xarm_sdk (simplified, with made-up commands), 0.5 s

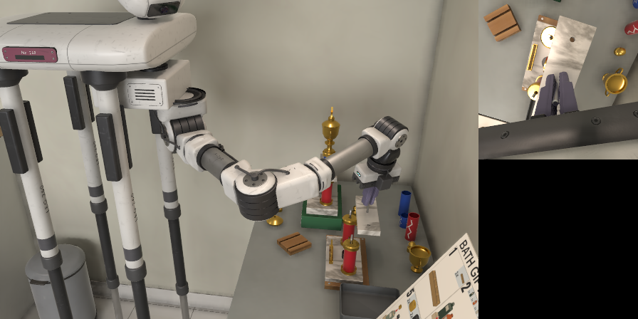R 744 -2 217, -12 22 -97, 86 50 1, 6. Base. Camera 625 -1096 856, -19 88 -44, 98 20 -3
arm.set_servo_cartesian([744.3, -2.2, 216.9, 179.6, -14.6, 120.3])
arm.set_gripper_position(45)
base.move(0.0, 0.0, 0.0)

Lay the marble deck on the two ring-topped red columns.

arm.set_servo_cartesian([743.4, -6.1, 212.9, 179.8, -14.6, 120.3])
arm.set_gripper_position(1)
base.move(-0.2, 0.0, 0.0)
